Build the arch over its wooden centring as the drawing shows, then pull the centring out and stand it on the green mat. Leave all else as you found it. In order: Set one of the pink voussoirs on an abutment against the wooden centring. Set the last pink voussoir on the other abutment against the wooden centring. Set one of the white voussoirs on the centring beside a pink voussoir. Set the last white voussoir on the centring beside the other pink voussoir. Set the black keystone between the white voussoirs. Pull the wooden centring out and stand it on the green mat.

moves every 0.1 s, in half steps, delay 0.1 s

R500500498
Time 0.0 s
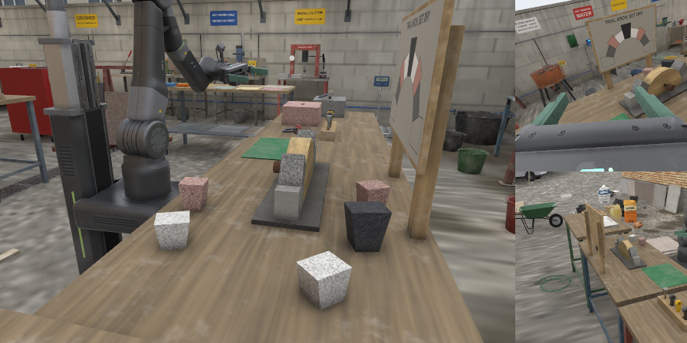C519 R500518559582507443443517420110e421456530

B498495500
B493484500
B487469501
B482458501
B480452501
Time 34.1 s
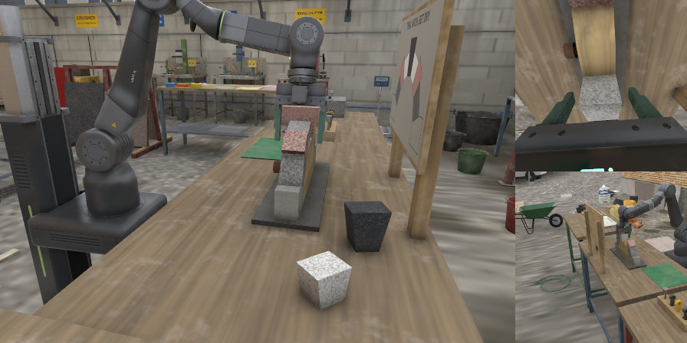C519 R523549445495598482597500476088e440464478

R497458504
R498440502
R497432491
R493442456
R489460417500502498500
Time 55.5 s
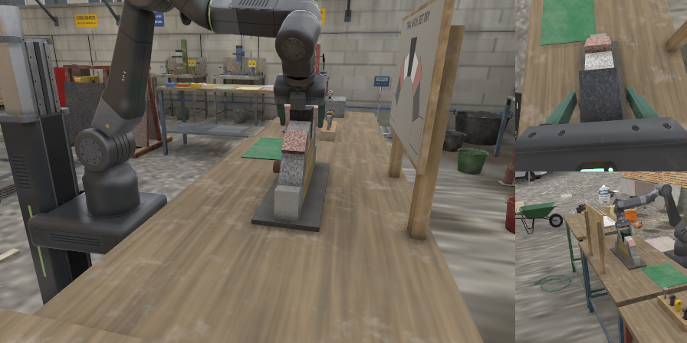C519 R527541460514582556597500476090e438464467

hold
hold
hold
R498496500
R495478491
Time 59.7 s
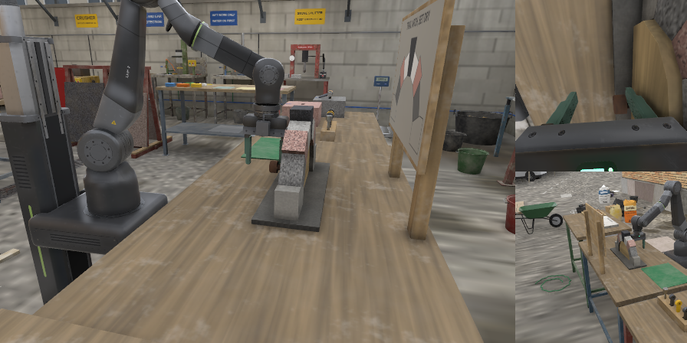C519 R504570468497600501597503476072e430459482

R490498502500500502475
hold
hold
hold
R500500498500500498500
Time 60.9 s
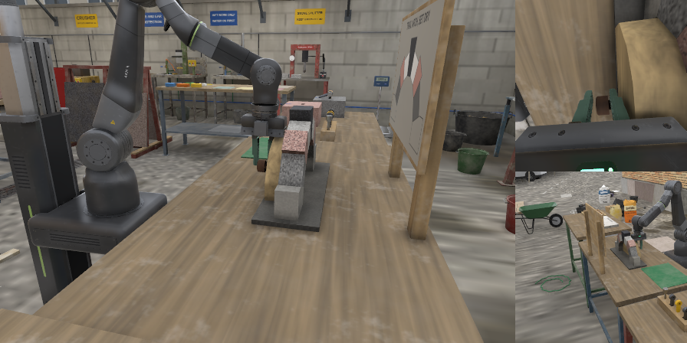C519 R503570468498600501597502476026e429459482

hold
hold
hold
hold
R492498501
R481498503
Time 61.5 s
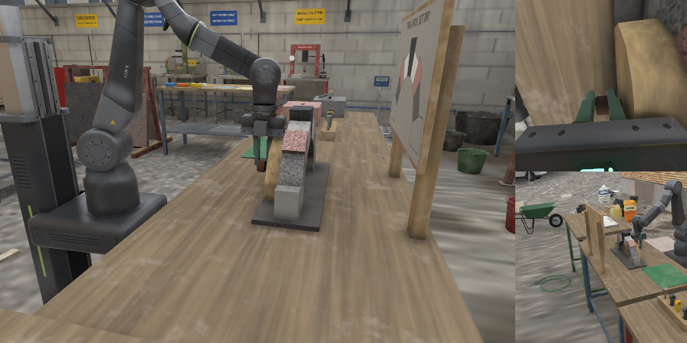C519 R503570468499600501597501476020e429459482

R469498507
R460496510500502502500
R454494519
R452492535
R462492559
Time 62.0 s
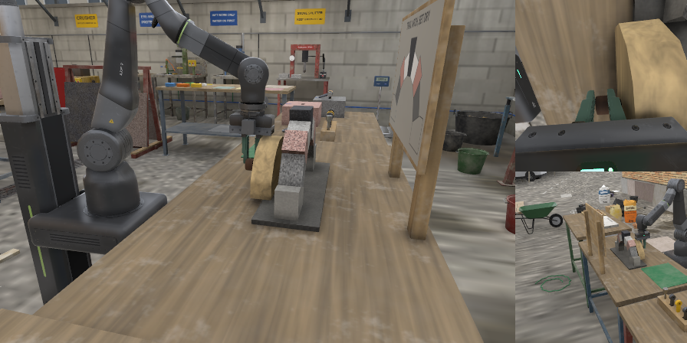C519 R494570472499600501597501475020e422457483

R487492581
R507490594498500498500
R517492598499500496500
R521494600
R523494601
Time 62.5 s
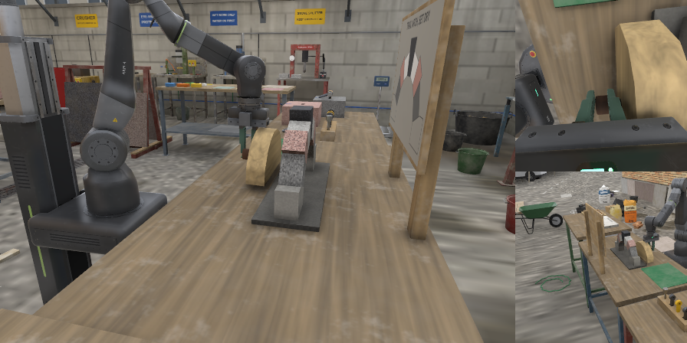C519 R493569496498600500597502475020e419456488

R523494601
R523494601
R523496601
R523496601
R523494601501500496500
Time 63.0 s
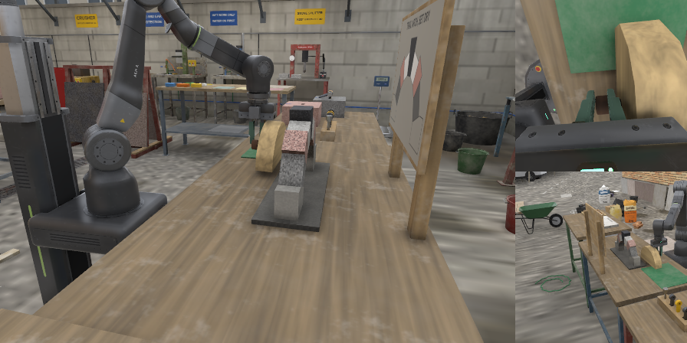C519 R499569523498600500597502475020e425459498

R523494599
R523494599
R523494599
R519496596499500496500
R518498590
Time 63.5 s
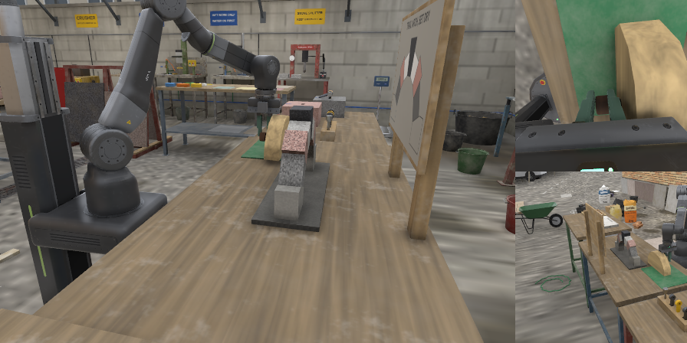C519 R506569551499600500597501475020e433465512

R516498579
R512498563
R508496538
R504494515
hold
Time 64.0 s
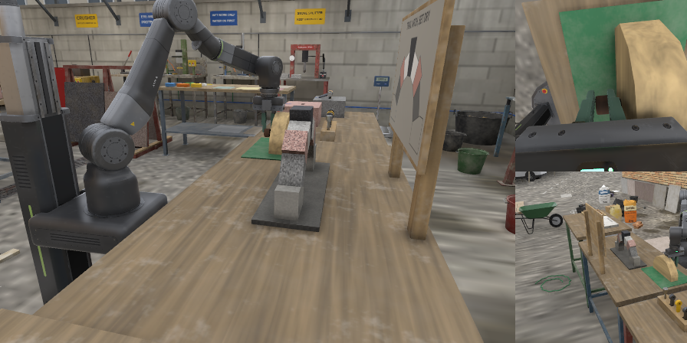C519 R510570568500600500597500475020e438472523

R498494498
hold
hold
hold
R499494496499500496500
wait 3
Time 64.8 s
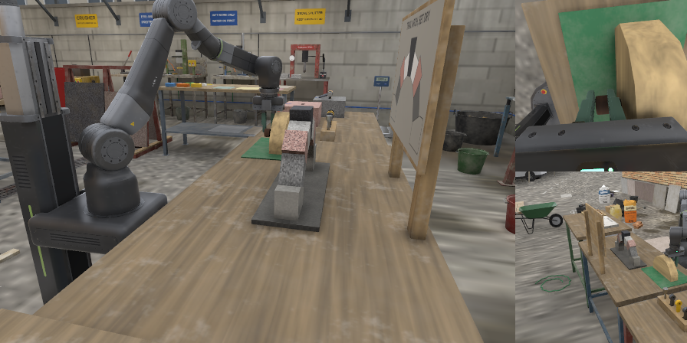C519 R510570568501600500597499475020e438472523

R498502498
R498508498
R498510498498500500500
R498508498
R498504498
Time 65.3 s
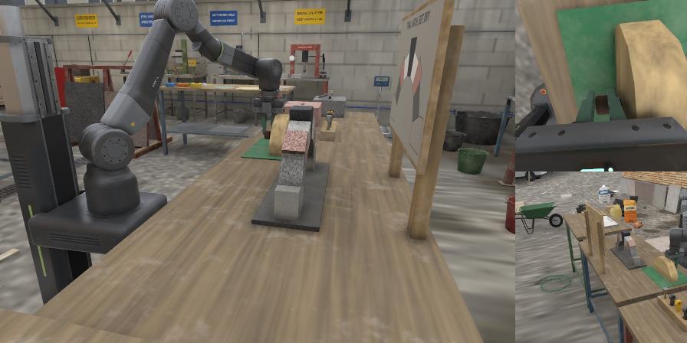C519 R510572568500600499597500475020e439473524

hold
hold
R498496498498500498500
hold
hold
hold
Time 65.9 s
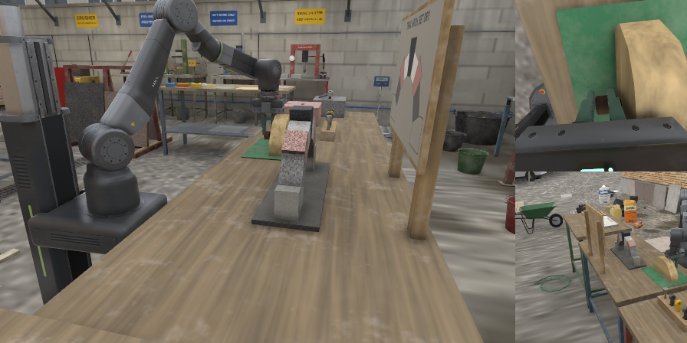C519 R510572568501600499597499475020e438473524

R498494498
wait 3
R498498500500500500511
hold
R498498500500500498500
hold
hold
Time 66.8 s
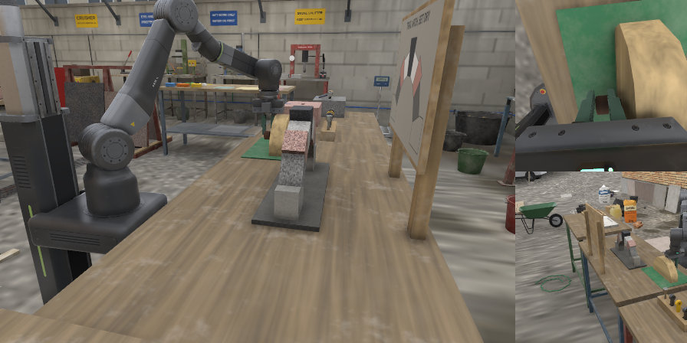C519 R510572568501600499597499475029e439473524

R498500498
R498494498
R498476498502498502500
R496458497
R484446501499500496500
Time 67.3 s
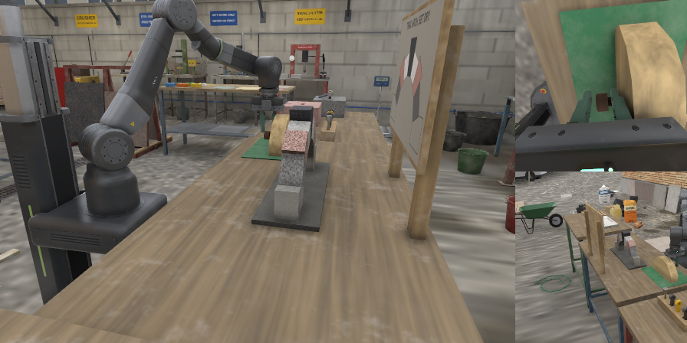C519 R509569568500600500597500476031e438472523

R467442507498500488500
R454444509497500481500
R452456509497500481500
R469476505498500490500
hold
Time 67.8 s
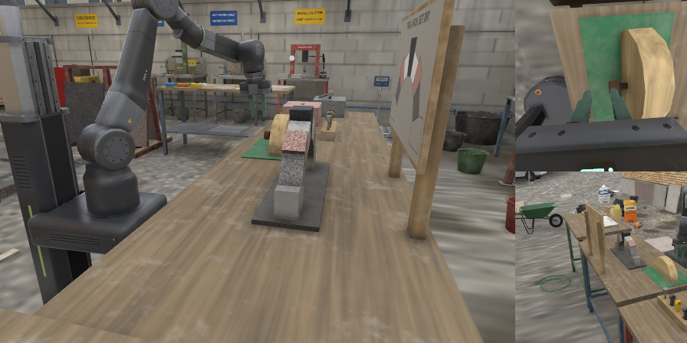C519 R500555570513599497596487476031e426465518

hold
R500500500500500500500
R498494500500500500540
R496474499500500500540
R496452499500500500540
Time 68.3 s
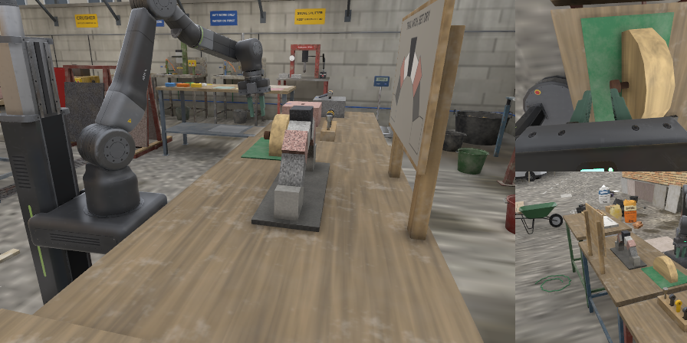C519 R500554570513599496596486476031e425464518

R494440499500500500540
R494438501500500500540
R494446501500500500539
R496460499
R498478498
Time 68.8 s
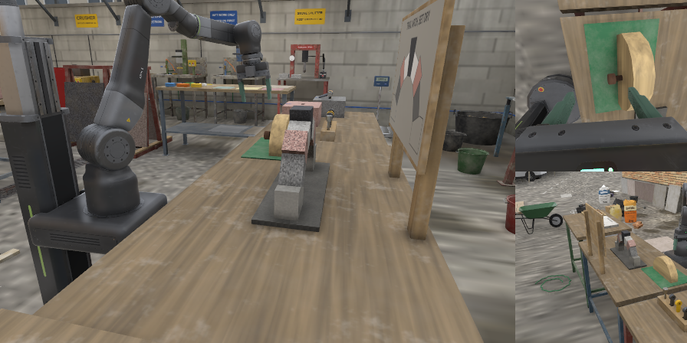C519 R498540571513599497596486476098e422462515

hold
hold
hold
hold
hold
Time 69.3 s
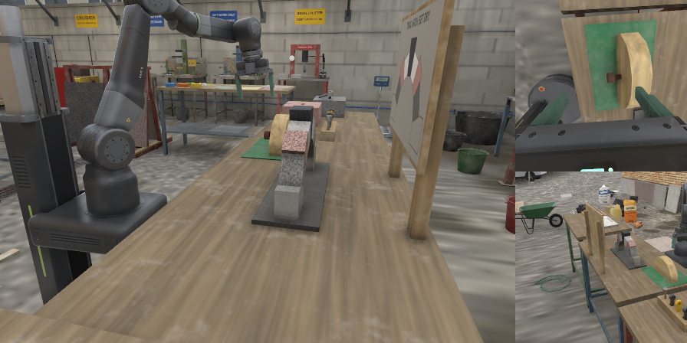C519 R498538571513599497596486476110e421462514

hold
hold
hold
hold
hold
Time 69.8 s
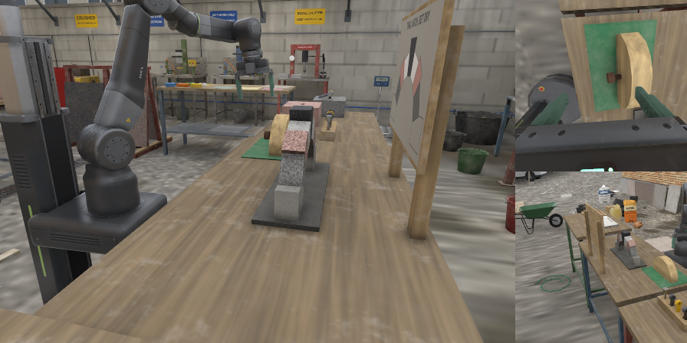C519 R498538571513599497596486476110e421462514

done
